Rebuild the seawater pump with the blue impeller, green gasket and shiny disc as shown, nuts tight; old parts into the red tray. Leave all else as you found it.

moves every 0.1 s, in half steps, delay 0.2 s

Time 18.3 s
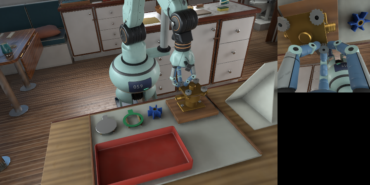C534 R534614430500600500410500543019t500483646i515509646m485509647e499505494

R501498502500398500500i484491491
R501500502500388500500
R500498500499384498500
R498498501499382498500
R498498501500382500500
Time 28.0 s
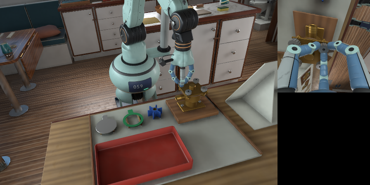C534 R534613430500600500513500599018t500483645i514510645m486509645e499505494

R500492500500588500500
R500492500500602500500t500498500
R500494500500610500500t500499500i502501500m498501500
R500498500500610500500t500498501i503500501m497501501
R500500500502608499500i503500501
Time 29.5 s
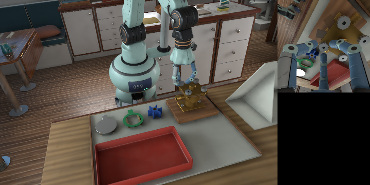C534 R534611430500600500523500403032t500476646i520512646m479512647e499504495

R500500500502610499500
R500500500500610500500
R500500500500608500500
R500500500500612500500
R500502500500610500500
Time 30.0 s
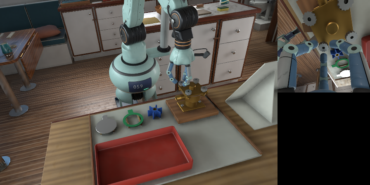C534 R534611430500600500429500430032t500476646i520512646m479512647e498504495

R500504500500608500500
R500508500501606502500
R500508500501596502500
R500506500500578500500
R500504500500544500500
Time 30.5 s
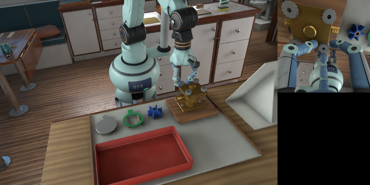C534 R534613430500600500403500523032t500476646i520512646m479512647e499504495

R500500500500516500500
hold
R500500500500500500500
Rt500505500i495497500m505497500
Rt500503500i499499499m502499499
R500500500500498500500t500505498i493496497m507496497
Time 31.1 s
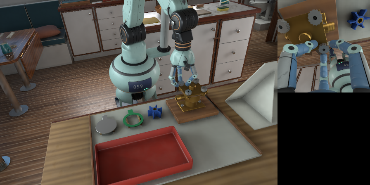C534 R534613430500600500413500549032t500476646i520512646m479512647e499505494

R500500500500496500500t500504500i496498500m504498500
R500500500500494500500i498499501m502499501
R500500500500488500500t500498501i502501501m498501501
R500500500500478500500t500502498i495497497m506497497
R500500500500454500500t500508496i488493493m513493493
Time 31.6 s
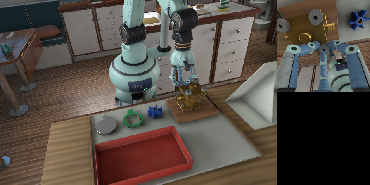C534 R534613430500600500412500547021t500481646i516509646m483509646e499505494

R500500500500428500500t500508496i490494494m511494494
R500500500500406500500t500505498i493495496m509496496
R500500500499390498500t500505497i491495495m510496495
R500498500499384498500t500507497i489494494m512496494
R500498500500384500500t500508496i488492493m514495493
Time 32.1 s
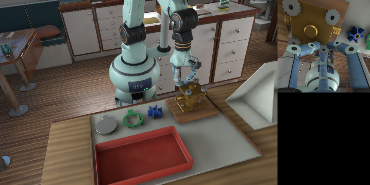C534 R534613430500600500400500496019t500483645i515509645m484507645e499505494

R502500499500384500500t500510496i486491492m515494492
R500498500500384500500
R500498500499382498500
R500500500499382498500m515494492
R500498500500384500500
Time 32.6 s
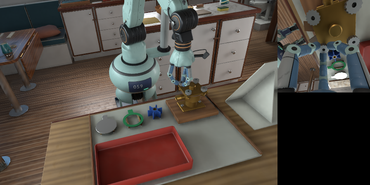C534 R534613430500600500457500410018t500483645i514508645m484507645e499505494

R500498500498384501500
R502498499498382501500
R500498500500384500500
R500498500500382500500
R500498500500382500500
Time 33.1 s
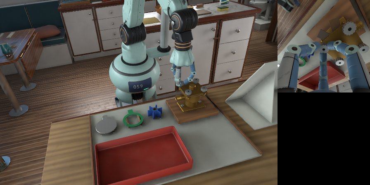C534 R534613430500600500561500420018t500483645i514508645m484507645e499505494

R500498500500384500500m515495492
R500498500499382498500
R500498500499384498500
R500496500500384500500
R500494500498382501500
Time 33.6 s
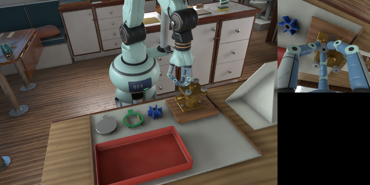C534 R534613430500600500598500518018t500483645i515508645m485508645e499505494

R500496500498384501500
R500498500500398500500
R500498500500416500500
R500500500500450500500
R500500500
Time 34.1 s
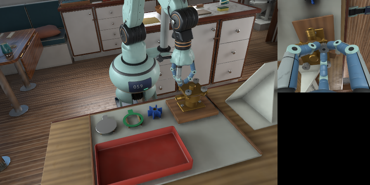C534 R534612430500600500534500594018t500483645i515508645m485508645e499504495

Rt500507496i487494493m511496495
hold
R500498500
R500488500i487494493
R501478497
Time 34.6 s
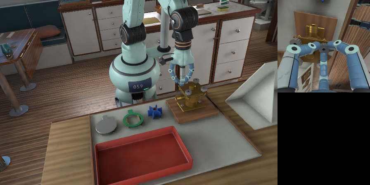C534 R534612430500600500512500599018t500483645i515508645m485508645e499504495

R500472488500506500500
R502474474500518500500
R503484452500542500500
R504496441500566500500
R504502441500588500500i486494492m512495494
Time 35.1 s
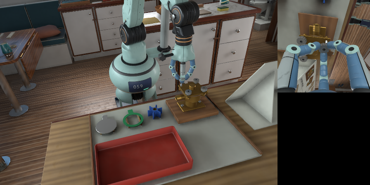C534 R534607427500600500519500598018t500483644i515508645m485508645e498504495

R504502445500600500500t500509496i484493491m514494493
R501500449500608500500
R502500451500608500500
R502500451500608500500
R503502452500608500500
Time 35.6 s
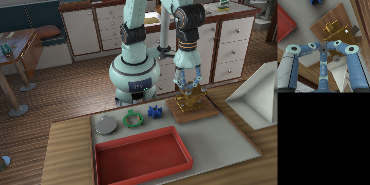C534 R535606412500600500584500554018t500483644i515508645m485508645e502510484

R502502453500608500500
R503504452500610500500
R503510452500606500500
R503516455500608500500
R501524461500608500500
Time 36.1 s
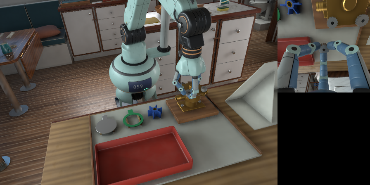C534 R536606399500600500590500456018t500483644i515509645m485508645e504517475

R501532465500610500500
R502540474500610500500
R502544483498608501500
R501552490498608501500
R500560496500604500500
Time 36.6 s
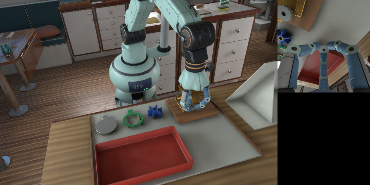C534 R536614389500600501510501400018t500483644i515509645m485508645e507526466

R499570498500586500500
R500576500500562500500
R500568500500534500500
R500558500
R500538500
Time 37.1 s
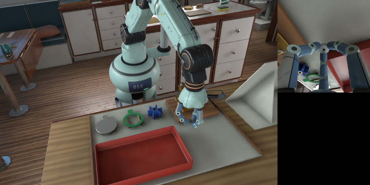C534 R536631387500600500433500426018t500483644i515509645m485508645e509532461

R500524500
R500510500
hold
hold
hold
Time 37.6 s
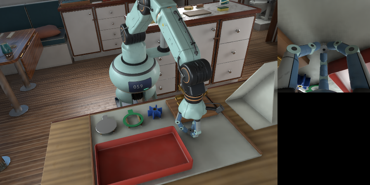C534 R536641387500600500429500430018t500483644i515509645m485508645e510536458

Rt500504498i492496496m507497497
Rt500499500i499500500m501500500
Rt500498500i502501500m498501500
R500498500t500496500i503502500m497502500
R500488500
R500472500
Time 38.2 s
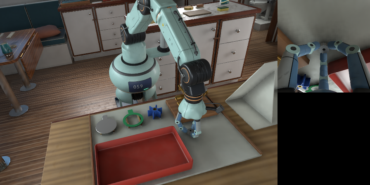C534 R536641387500600500429500430022t500481645i516509645m483509646e510536458

R500446500500502500500t500498501i503502501m497502501
R500422500500510500500t500497501i503502501m497502501
R501408502500538500500t500497502i503502501m497502501
R500404504500568500500t500497501
R501410518500590500500i502501501
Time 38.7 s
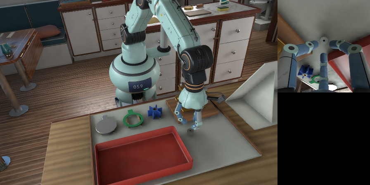C534 R536627387500600500424500435030t500477645i520512646m480511646e508532461

R502422537502598499500m499501500
R504446564503602501500
R504472582503600501500
R505488584501582502500
R505496575503560501500
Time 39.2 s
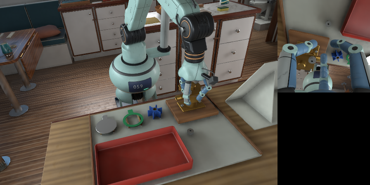C534 R537608398500600500401500515035t500475646i522513647m478513646e506520472

R503500555502532499500
R502502537502514499500
R501500518
R500500504
hold
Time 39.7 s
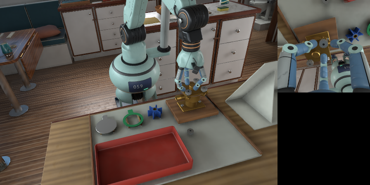C534 R538607414500600500414501551035t500475646i522513647m478513646e503510485

hold
R502508499
R502516499
R502524499499500503500
R500528500
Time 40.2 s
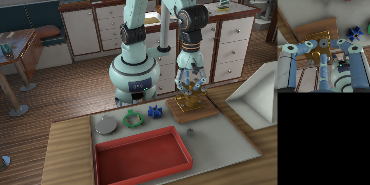C534 R538608414500600500414500551035t500475646i522513647m478513646e503510484

R501524502500500500500
R500516500
hold
hold
R500500500
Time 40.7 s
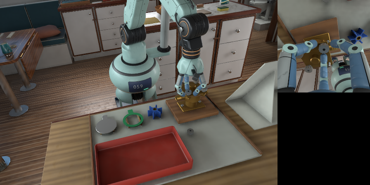C534 R538614414500600500414500551035t500475646i522513647m478513646e504512482

hold
Rt500505500i494497499m505497500
Rt500511500i489494499m510494500
R500500500500498500500t500511500i490494500m510494500
R500500500500496500500t500503499i496497498m504497498
R500500500500494500500t500506496i491494494m510494494
R500502500500488500500t500512493i484491490m516491490
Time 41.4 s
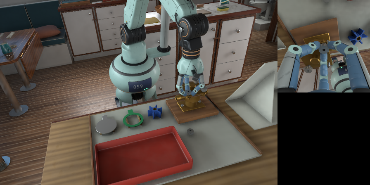C534 R538614414500600500413500550020t500482647i515509647m484509648e504512482

R500500500500478500500i484491490m517491490
R500498500500456500500i485491491
R500498500500430500500m517493491
R500498500500406500500
R500498500499390498500
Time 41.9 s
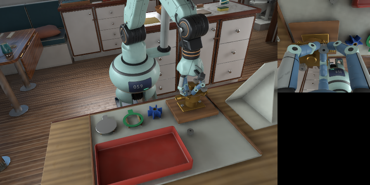C534 R538614414499600500403499526018t500483645i514509645m484507646e504512482

R500498500499382498500
R500498500500382500500
R500498500500384500500
R499498498500386500500
R499498498500384500500i486490491m517494491
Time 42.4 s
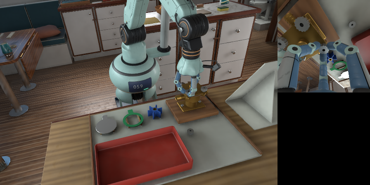C534 R538614414500600500429500430018t500483646i514509645m484508646e504512482

R500498500500382500500
R499498498500384500500
R499498498500382500500
R501498497500384500500
R502498499499382498500
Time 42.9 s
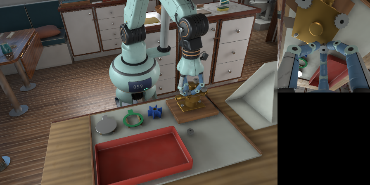C534 R538614414499600500529500404018t500483646i514508645m485508646e504512482

R500498500499384498500
R499498498500384500500
R501498497500382500500
R502498499500384500500
R500498500500384500500
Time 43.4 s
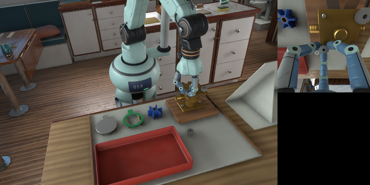C534 R538614414500600500599500483018t500483646i515508645m486508645e504512482

R500498500500382500500
R500498500499382498500
R500498500499386498500
R500498500500400500500
R502498499500416500500
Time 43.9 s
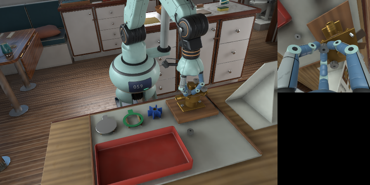C534 R538614414500600500561500579018t500483646i515508645m486508645e504512482

R500498500500452500500
R500498500500482500500t500512494i484491491m514493492
hold
hold
hold
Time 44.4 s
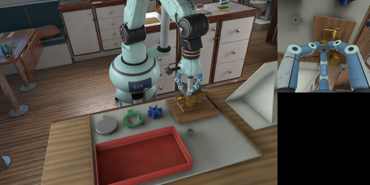C534 R538614414500600500515500599018t500483645i515508646m486509645e504512482

hold
hold
R501496502
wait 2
Rt500509496i487493494m511494495
R500496500500508500500t500503499i496498498m504498498
R500494500500534500500t500499500i501500500m499501500
R501492502500564500500t500497500i503502500m497501500
R501490502500588500500t500496500i503502500m497501500
R500492500500602500500m497501500
